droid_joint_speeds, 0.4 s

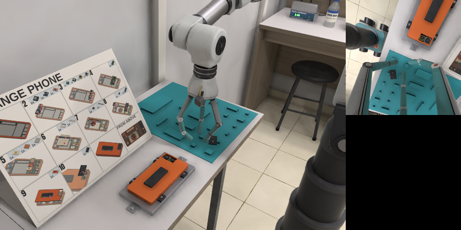R joints 78 22 -102 107 -107 78 -83, 362 28 63, 1 1 -100, 99 -16 0, 34, tips 0 -24 200, 21 12 200, -20 12 199. Torso joints 434. Base. Camera 50 680 626, 43 -70 -56, -84 -54 3

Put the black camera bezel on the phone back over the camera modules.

[0.07, 0.29, -0.19, 0.19, -0.06, -0.15, -1.07, 0.80, 0.000, 0.000, 0.000, 0.000, 0.000, 0.000, 0.000, 0.000, 0.000, 0.000, 0.000, 0.000, 0.000]
